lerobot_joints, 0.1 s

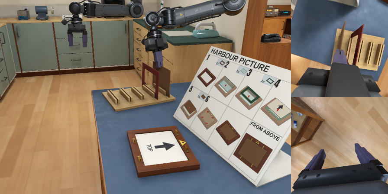R joints 4 -3 5 95 18 -95 122, 461 -269 992, 7 9 -99, 57 -82 -3, 94. L joints -21 40 -30 120 17 -95 110, 262 329 983, 4 40 -92, 99 -10 0, 2. Torso joints 673. Base. Camera 900 1295 1319, -46 -79 -39, -86 50 0
{"right_j1.pos": 3.7, "right_j2.pos": -3.4, "right_j3.pos": 5.4, "right_j4.pos": 95.0, "right_j5.pos": 18.1, "right_j6.pos": -95.2, "right_j7.pos": 122.2, "right_grip.pos": 100, "left_j1.pos": -20.9, "left_j2.pos": 40.2, "left_j3.pos": -29.8, "left_j4.pos": 120.2, "left_j5.pos": 16.6, "left_j6.pos": -94.6, "left_j7.pos": 109.9, "left_grip.pos": 2, "t1.pos": 673.4, "forward.pos": 0.0, "left.pos": 0.0, "turn_left.pos": 0.0}

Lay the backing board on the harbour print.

{"right_j1.pos": 3.7, "right_j2.pos": -3.4, "right_j3.pos": 5.4, "right_j4.pos": 95.0, "right_j5.pos": 18.1, "right_j6.pos": -95.2, "right_j7.pos": 122.2, "right_grip.pos": 100, "left_j1.pos": -21.0, "left_j2.pos": 40.4, "left_j3.pos": -29.5, "left_j4.pos": 121.0, "left_j5.pos": 16.6, "left_j6.pos": -95.2, "left_j7.pos": 109.7, "left_grip.pos": 0, "t1.pos": 673.4, "forward.pos": 0.0, "left.pos": 0.0, "turn_left.pos": 0.0}
